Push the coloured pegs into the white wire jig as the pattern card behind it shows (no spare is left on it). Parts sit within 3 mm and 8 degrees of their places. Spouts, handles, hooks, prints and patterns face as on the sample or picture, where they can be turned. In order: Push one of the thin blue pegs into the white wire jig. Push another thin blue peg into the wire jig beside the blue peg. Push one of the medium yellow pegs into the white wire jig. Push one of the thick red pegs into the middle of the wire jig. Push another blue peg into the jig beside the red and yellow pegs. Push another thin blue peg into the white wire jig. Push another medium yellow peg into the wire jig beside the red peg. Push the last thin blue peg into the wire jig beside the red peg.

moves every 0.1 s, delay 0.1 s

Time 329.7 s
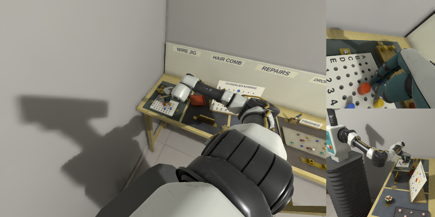C551 R510638382495599514469485594000t516539624i524553626m506553625r490543556l478541551e589582313 E460549

R499505500
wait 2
R499501500
R500498499
R499498499t500507498i499497498m500497498r500499501l501500501
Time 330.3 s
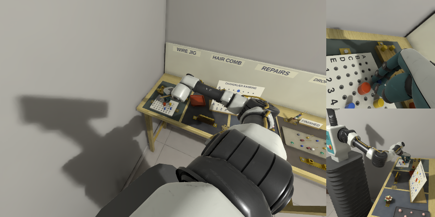C551 R510638382496599514469485594000t516539624i524553626m506553625r490543556l478541551e589582314 E460549

Rt500499500i500503499m500503500r500498505l501499503
Rt499495501i501507500m500506500r500499506l500499505
Rt499494501i500507500m500507501r500499505l500499504
Rt499494501i500506500r500500502
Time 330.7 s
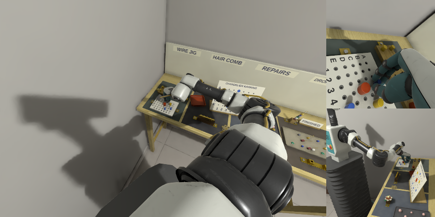C551 R511638382496599513469486594002t516538624i524555625m506555625r490541559l479541553e589581313 E460549

Ri499502500m500503500r500500502l500500502
R500499499t500496500m500500499r500500502
R500498499t500496500m500499500
R500496499r500500502l501500501
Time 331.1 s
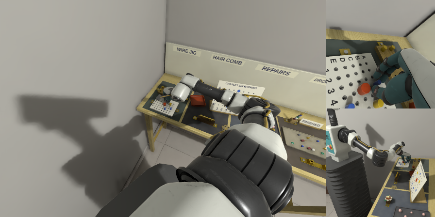C551 R511637382496599513469486594012t515534624i524561626m506561625r490541564l478540557e589581313 E460549

R499492499l501500501
R499488500t500501500r500499501
R499484502t500502500r500499501l500499501
R499484511
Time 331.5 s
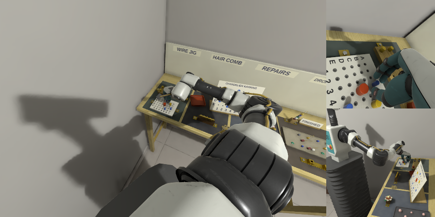C551 R511635382496599513469486594015t515531624i524561626m506560626r490541565l479540558e590579314 E460549

R498485520t500499500i500502500m500502500
R497490530t500499500l501500501
R496495535i500501500
R497500536
